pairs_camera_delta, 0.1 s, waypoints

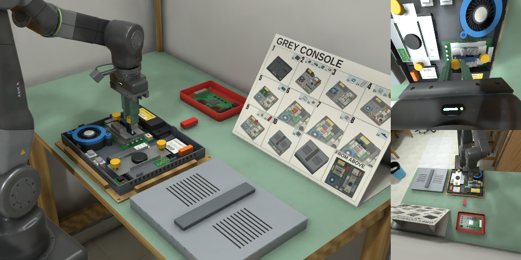R -172 -35 1328, -1 86 52, -65 -40 65, 23. Base. Camera 734, 0 -86 -52

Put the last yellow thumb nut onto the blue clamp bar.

position x=+2 y=+13 z=+6 rotation rx=+0.1 ry=-0.4 rz=-0.3 grip=-22 | base forward=+1 left=+1 turn_left=+0.0
